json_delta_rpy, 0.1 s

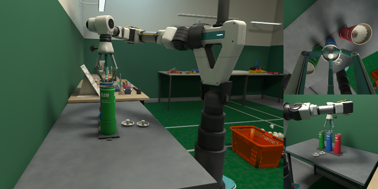R 430 -384 246, 0 0 -100, -100 -3 0, 16, tips 0 -13 199, 12 8 199, -13 8 199. Base. Camera 876 490 374, -61 -77 -20, -79 62 2

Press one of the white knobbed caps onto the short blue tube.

{"arm": {"position": {"x": -0.8, "y": 0.9, "z": 13.9}, "grip": 0.15, "thumb": {"thumb_x": 0.0, "thumb_y": -1.9, "thumb_z": 0.0}, "index": {"index_x": 1.9, "index_y": 1.2, "index_z": 0.3}, "middle": {"middle_x": -1.3, "middle_y": 0.8, "middle_z": -0.2}}}
